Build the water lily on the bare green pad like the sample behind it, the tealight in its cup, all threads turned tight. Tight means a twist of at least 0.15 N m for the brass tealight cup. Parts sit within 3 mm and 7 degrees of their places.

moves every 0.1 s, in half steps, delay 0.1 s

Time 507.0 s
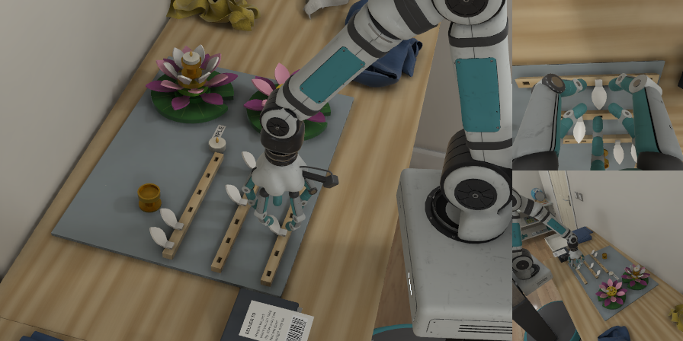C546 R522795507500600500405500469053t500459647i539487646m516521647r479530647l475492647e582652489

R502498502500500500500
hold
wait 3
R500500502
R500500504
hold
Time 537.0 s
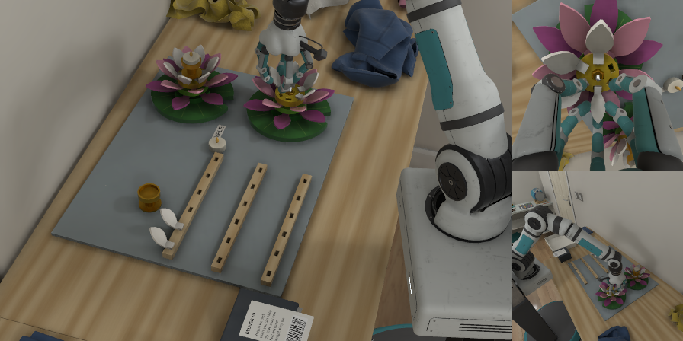C546 R522790606491600504400491502042t500459647i539487646m512515648r485522647l484493647e573671532

Rm505506500r494508500l492497500
hold
Rm505507499l492497499
Rm504505500l492498500
Rm501502500l497500500
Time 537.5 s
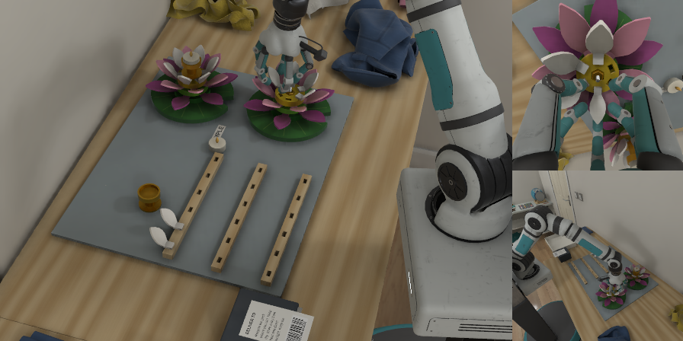C546 R522790606491600504400491502053t500459647i539487646m517522647r479529647l476491646e573671532

Rm499500500l499501501
hold
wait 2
R502488498
R504476498
R501466494
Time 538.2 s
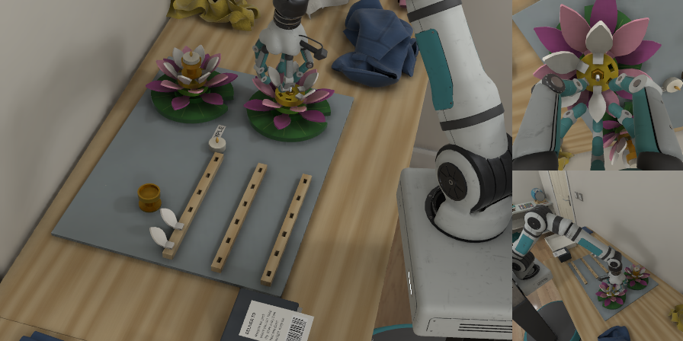C546 R522788606491600504400491502053t500459647i539487646m516522647r479530647l474491647e573671531

R497464486
R485476463500496500500
R470490436500492498500
R454498410500490498500
R444498395500490498500
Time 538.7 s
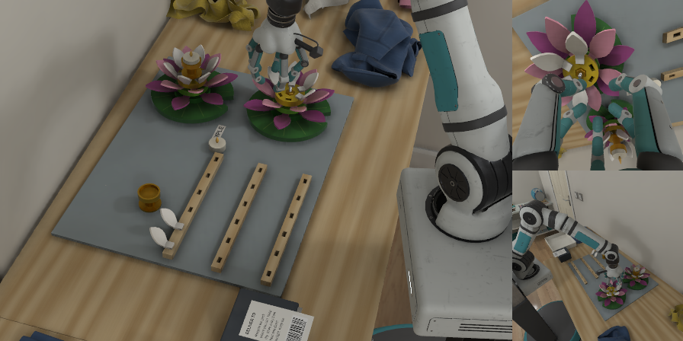C546 R516783593492600503400492497053t500459647i539487646m516522647r479530647l474491647e573666523

R441498387500490496500
R441498387500488496500
R441498387498488498500
R441498387498488498500
R442498389498488496500
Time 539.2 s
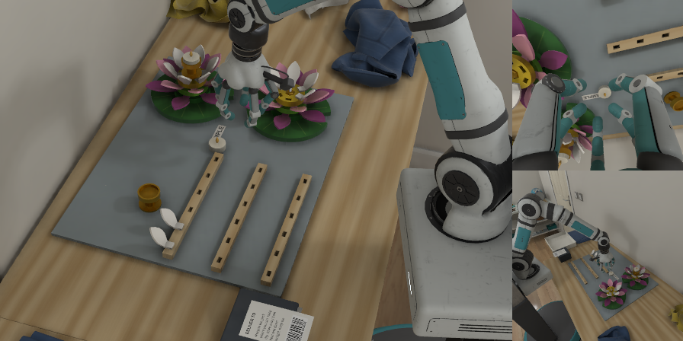C546 R499783562495600503401495487053t500459647i539487646m516522647r479530647l475491647e568662510

R442498389498488496500
R442498389498488498500
R442500389498488498500
R442506389498490498500
R444518389498490498500
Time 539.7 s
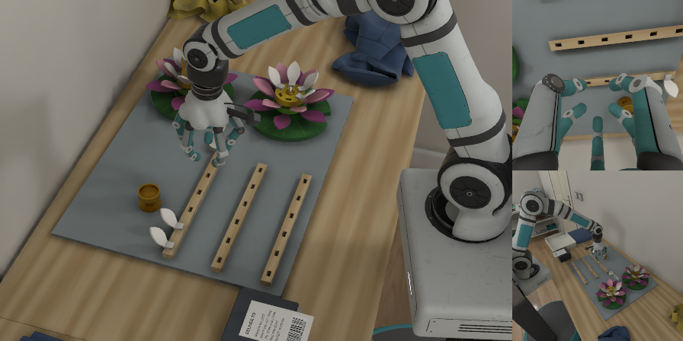C546 R482784532498600502403498476053t500459647i539487646m516522647r479530647l475491647e561662500

R446538394498488498500
R449554404498488498500
R463550429498492498500
R478534458
R490514483
